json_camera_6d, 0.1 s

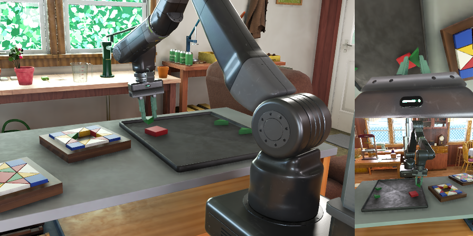R -97 -8 1263, 9 96 25, -92 17 -34, 28. Base. Camera 1278, 2 -96 -26
{"arm": {"position": [-0.097, -0.008, 1.263], "rotation": [0.375, 0.205, -0.904, -0.923, 0.173, -0.344], "gripper": 0.028}, "base": [0.000, 0.000, 0.000]}

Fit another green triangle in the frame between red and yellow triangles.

{"arm": {"position": [-0.143, -0.003, 1.243], "rotation": [0.284, 0.217, -0.934, -0.953, 0.167, -0.251], "gripper": 0.023}, "base": [0.000, 0.000, 0.000]}
